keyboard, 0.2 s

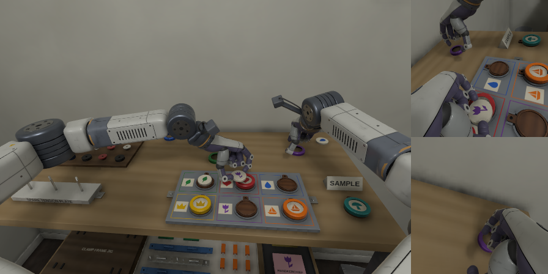R 240 409 605, -24 96 11, 39 0 92, 36, tips 15 11 112, 15 81 113, 7 44 74, -10 40 66, -21 39 59. L 63 409 470, 23 92 -33, -83 0 -56, 22, tips 17 -21 107, 17 -72 108, 6 -44 67, -10 -42 59, -22 -40 54. Base. Camera 458, -4 51 86, 100 7 0

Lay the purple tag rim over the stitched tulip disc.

R> d22 f4 w18 e6 L> d4 s41 e11 x15
